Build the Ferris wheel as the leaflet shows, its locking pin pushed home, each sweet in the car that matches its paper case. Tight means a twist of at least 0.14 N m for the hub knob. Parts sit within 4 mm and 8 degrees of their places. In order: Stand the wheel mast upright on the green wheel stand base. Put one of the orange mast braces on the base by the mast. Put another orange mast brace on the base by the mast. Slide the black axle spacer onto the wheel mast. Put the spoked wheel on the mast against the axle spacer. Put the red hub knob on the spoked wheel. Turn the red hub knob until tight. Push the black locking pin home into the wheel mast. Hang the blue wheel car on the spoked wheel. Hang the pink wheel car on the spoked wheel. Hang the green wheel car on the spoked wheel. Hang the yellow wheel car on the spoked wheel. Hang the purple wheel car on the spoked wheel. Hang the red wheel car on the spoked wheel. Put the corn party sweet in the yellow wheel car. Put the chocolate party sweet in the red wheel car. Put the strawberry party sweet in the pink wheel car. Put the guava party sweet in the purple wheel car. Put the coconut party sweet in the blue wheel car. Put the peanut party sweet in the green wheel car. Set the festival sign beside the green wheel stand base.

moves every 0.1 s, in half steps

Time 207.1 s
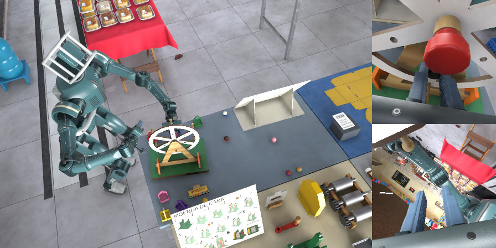C553 R408822500512531594434574485024e328823438 L452865490512549414401502488017e400838598

L500500508494500500500
L500500508494500498500
L500500506494500498500
L500500506494500500500
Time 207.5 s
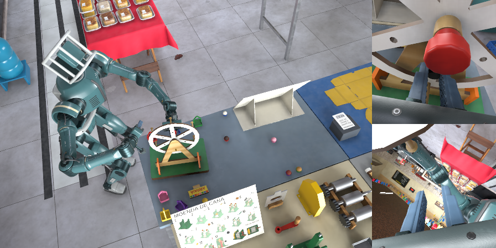C553 R408822500512531594434574485024e328823438 L452865492512546412401502488017e401840600

L500500504496500500500
hold
L500498500
hold
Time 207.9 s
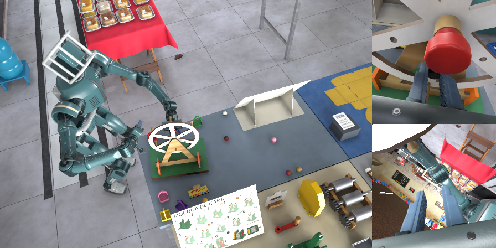C553 R408822500512531594434574485024e328823438 L452865492512544411401502488017e401841601

L500498500500500500517
hold
hold
hold
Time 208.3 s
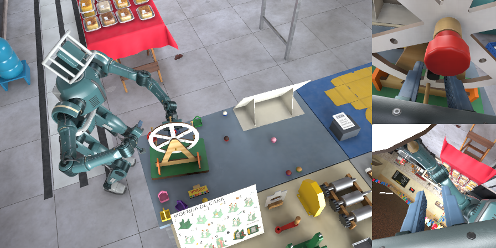C553 R408822500512531594434574485024e328823438 L452865492512544411401502488034e401841601

L500502502
L498496514
L497488528
L495478546
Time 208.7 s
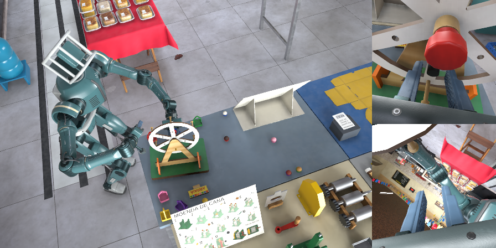C553 R408822500512531594434574485024e328823438 L452864494512544411401502488034e402841605

L493474558500498500534
L491482568502496500500
L488498574502494502500
L484522590506490504500
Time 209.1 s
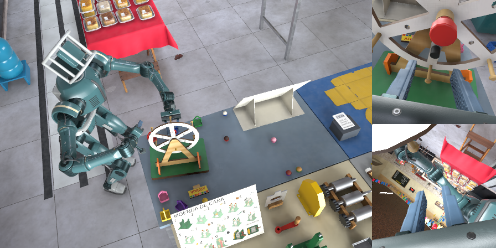C553 R408822500512531594434574485024e328823438 L450860508514545412401502485056e405839622

L482542606508486504500
L480556614510482504500
L478564612512480506500
L478572606514478506500
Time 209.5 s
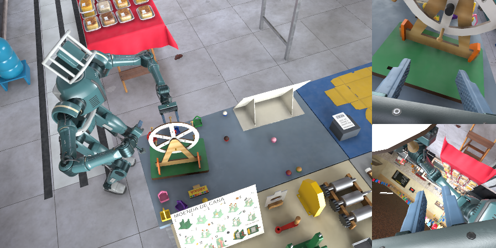C553 R408822500512531594434574485024e328823438 L446871531524552418404500473068e403838645

L478580600514476506500
L480578584512478506500
L485568566510482506500
L491552546508486504500
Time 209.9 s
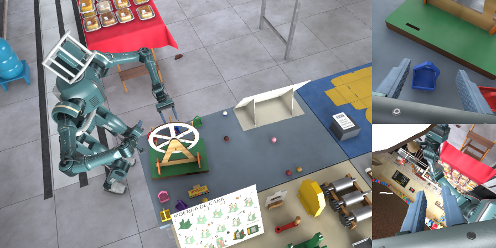C553 R408822500512531594434574485024e328823438 L441886549534559427409500458068e396843659

L495532528504492502500
L496516514
L500504506502498500500
L500500500
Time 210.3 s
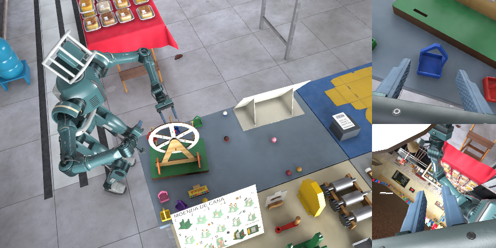C553 R408822500512531594434574485024e328823438 L441891553536561430411500454068e394845661

hold
L500500498
L504508494
L508518486
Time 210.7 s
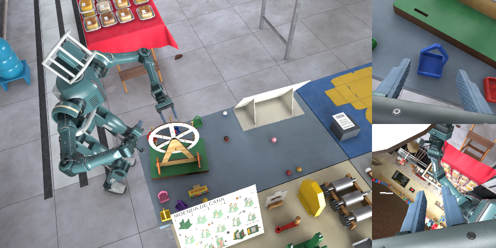C553 R408822500512531594434574485024e328823438 L441891553536561430411500454068e395845660

L512530478
L515538472502500500500e513512464
L515540472
L515534472
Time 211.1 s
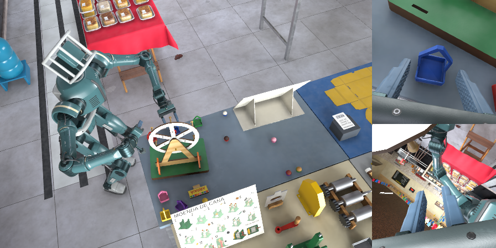C553 R408822500512531594434574485024e328823438 L444898548536562430411501454068e397848654

L512528478
L510520480
L508516484
L508514486
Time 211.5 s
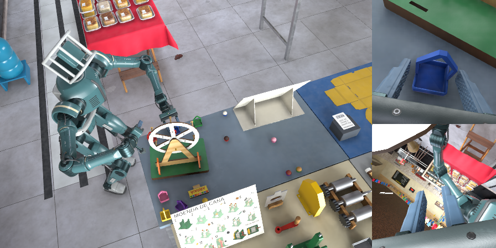C553 R408822500512531594434574485024e328823438 L446903543536562430411501454068e398851648

L506508494
hold
L500500500
L500500500500500500496
hold
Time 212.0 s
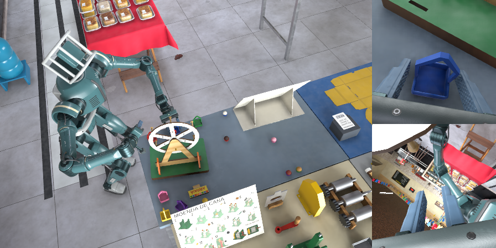C553 R408822500512531594434574485024e328823438 L447904542536562431411501454067e398851647

hold
L500500500500500500496
hold
L500500500500500500496
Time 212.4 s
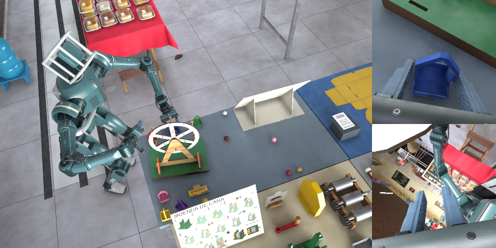C553 R408822500512531594434574485024e328823438 L447904542536562431411501454060e398851647

hold
L500500500500500500496
hold
L500500500500500500496
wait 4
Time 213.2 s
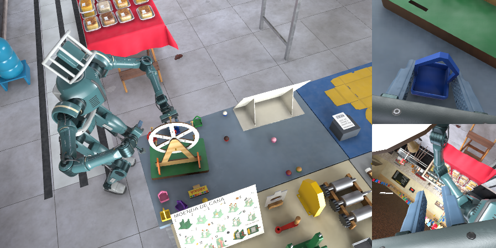C553 R408822500512531594434574485024e328823438 L447904542536562431411501454052e398851647

L500486500
L500470498
L496450492502502498500
L488442478502506498500
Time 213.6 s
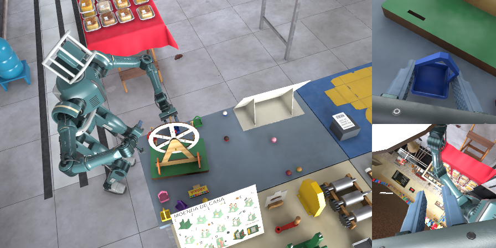C553 R408822500512531594434574485024e328823438 L446897541536562431411502455052e399849648

L473440453500512500500e519468474
L456444427498518502500e521470458
L446446407498522500500e521476442
L444448401498526500500e519476434
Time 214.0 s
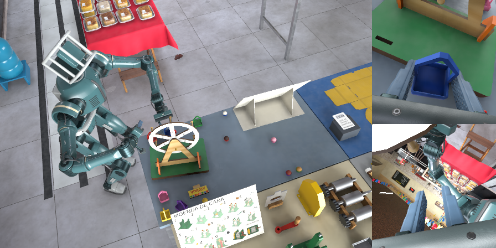C553 R408822500512531594434574485024e328823438 L437885525526562426406501467052e403843640

L444450403498526500500e516474428
L444450405498524500500
L452456417498520500500
L463464433498516500500
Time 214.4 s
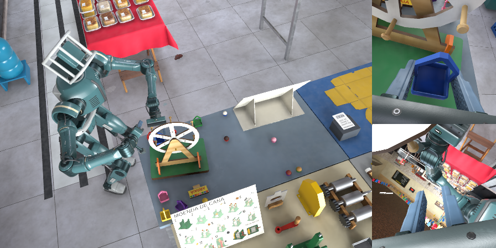C553 R408822500512531594434574485024e328823438 L427876507514561422401501483052e405838625

L473474453498512500500
L481482468498508500500
L492492486
hold
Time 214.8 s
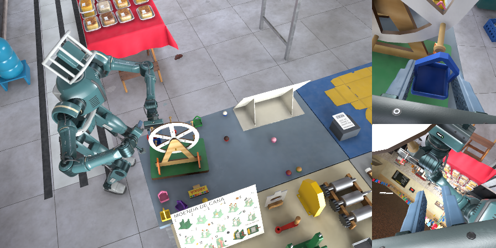C553 R408822500512531594434574485024e328823438 L423873501510560421401500488052e405837618

hold
L500500500
L500500498
L502500488
L505500476
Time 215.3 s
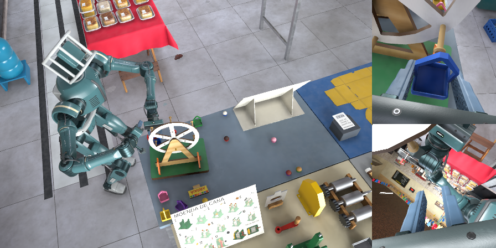C553 R408822500512531594434574485024e328823438 L424873499510560421401500488052e405837617

L505502464500498500500
L505502462500498498500
L503506474
L504510486
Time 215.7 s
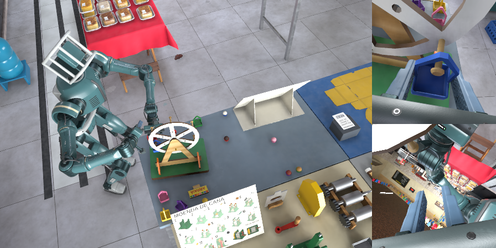C553 R408822500512531594434574485024e328823438 L425873493511560421401501487052e404838610

L502514494
L500512498
L500510502
L502508502
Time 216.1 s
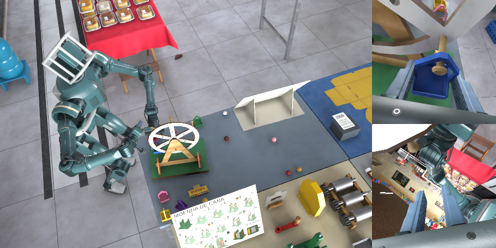C553 R408822500512531594434574485024e328823438 L425876493511560421401501487052e404839609

L502506504498500500500
L502504502
L500502502498500500500
hold
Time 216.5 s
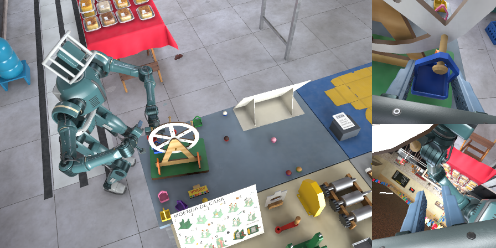C553 R408822500512531594434574485024e328823438 L425877493511559420401501487052e404840610

hold
hold
L500500500500500500516
hold
hold
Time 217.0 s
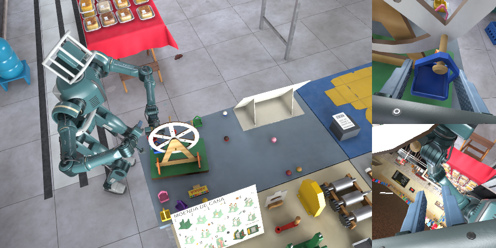C553 R408822500512531594434574485024e328823438 L425877493511559420401501487066e404840610

hold
R502500494496498498500 L500496506
R504502484492496494500 L498490516
R507508468484490486500 L497480528
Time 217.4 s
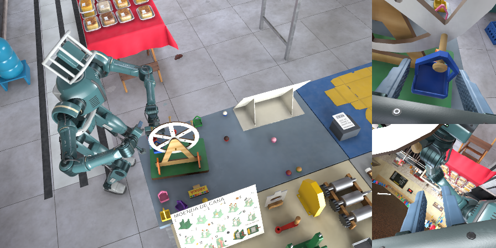C553 R409822498512533594436574482024e329823438 L425876494511559420401501487068e404840612

R511520452474484479500e522486508 L495470540
R515536432463478471500e526482509 L495468540
R516554418455474467500 L497476532
R520570408449470463500 L496486520
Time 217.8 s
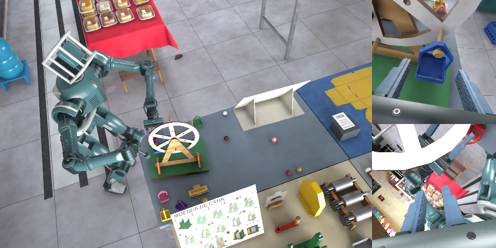C553 R412829485507553585455578456024e334820440 L424870502511559420401501487068e405837620

R524580403449468461500
R524584403449468461500
R524588401449470461500
R524588401447470459500
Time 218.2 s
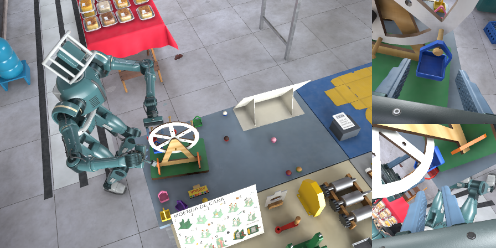C553 R417846465510577563489564423024e338820441 L424869503511559420401501487068e406836621

R526588401447470459500
R528586401447468459500
R528584401449470461500
R526576411453472465500
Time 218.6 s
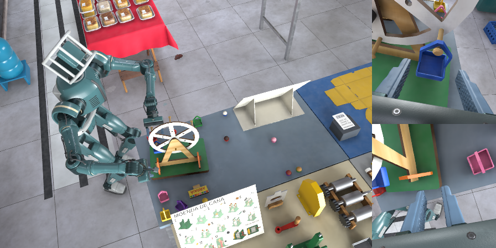C553 R423863445524590535522530407024e336823440 L424869503511559420401501487068e406836621

R522566422459476469500
R517548442467482475500
R511532462478488480500
R508518478488492488500
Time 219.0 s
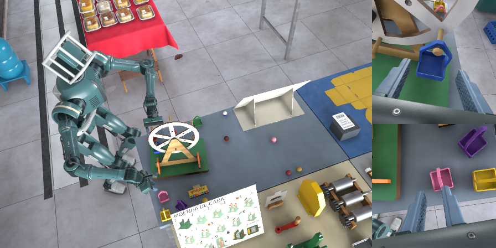C553 R427874432537591518538503407024e332827439 L424869503511559420401501487068e406836621

hold
hold
hold
hold
R504510502
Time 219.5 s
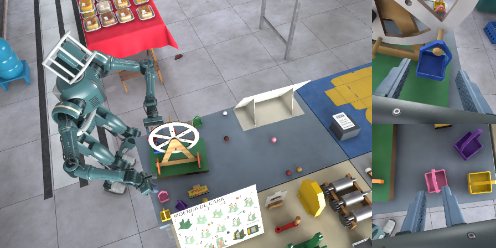C553 R427875431539591516539500408024e332827439 L424869503511559420401501487068e406836621

R510522504
R516540508
R518550510
R518550510502500498500
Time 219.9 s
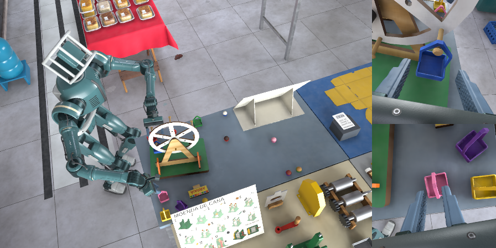C553 R430883433539591517539500408024e335830440 L424869503511559420401501487068e406836621

R516544506e516512508
R516536506e518506508
R512530506
R510524506
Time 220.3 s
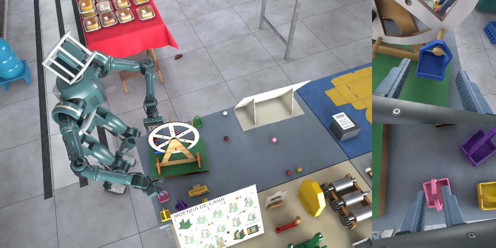C553 R433890434540590517539501408024e338832442 L424870503511559420401501487068e406837621

R508520504
hold
hold
R500500500
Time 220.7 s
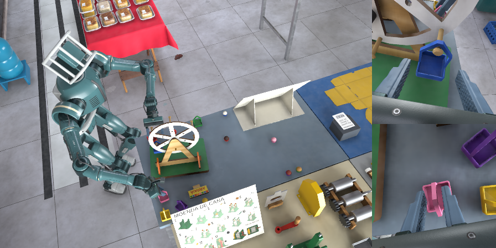C553 R434893434540590517539500408024e339833442 L424869503511559420401501487068e406836621

R500500500500500500491
hold
hold
R500500500500500500493
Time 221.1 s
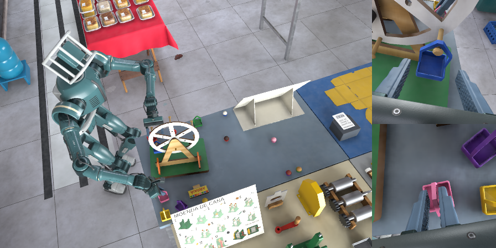C553 R434893434540590517539500408011e339833442 L424869503511559420401501487068e406836621

hold
R500500500500500500497
hold
hold
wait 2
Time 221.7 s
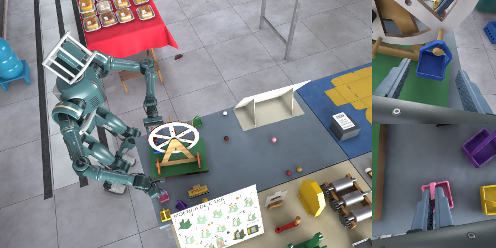C553 R434893434540590517539500408005e339833442 L424869503511559420401501487068e406836621

R500486500 L498488508500494500508
R500468500 L496474520502488498500
R492446506502500500500 L493456536502478496500
R480436518504498500500 L489438550502468494500
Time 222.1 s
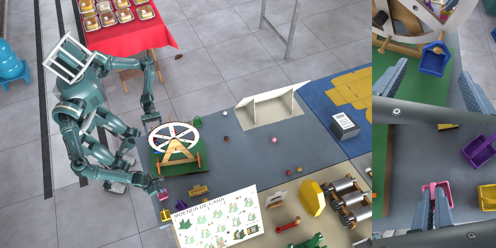C553 R433886435540590518539501408005e338831442 L423863508521559422403503476076e406833625

R457432543508494498500 L485420566502458494500e503456540
R437434567512490496500 L484406576502452492500e503442538
R430434582514488494500e420482478 L484402580504448492500e499438524
R434432589514486496500 L482404580504448494500e498436510
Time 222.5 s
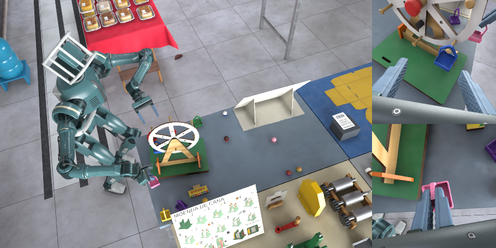C553 R421872449541587527545506411005e324827437 L419844524549559436417509445076e407823632

R446424597514484496500 L484412572502454494500
R452430603512484498500 L485432562504464494500
R462432611512484500500 L491450544504474496500
R471438617510482504500 L495468528502482498500
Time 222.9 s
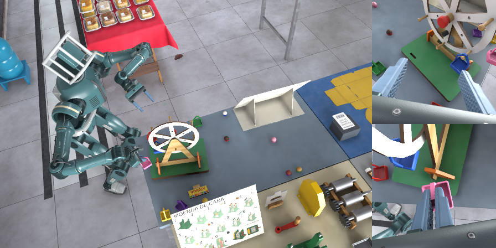C553 R411857470539584538555512417005e316824435 L416830536565557450433512427076e406812633

R483442618508480506500 L498486512
R493444620506480506500e552486509
R503444620506482504500e562482513
R511442618504482502500e576474520
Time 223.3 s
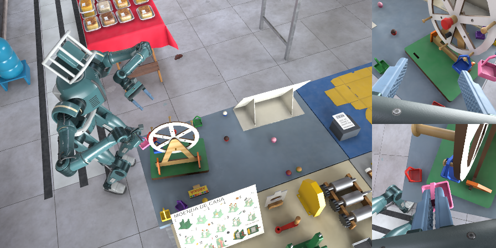C553 R409845495530584546565517426005e325821437 L416829536566557451435512425076e406810632

R522442616502484502500
R532440611502486500500
R542442605502488498500
R546444599500490496500
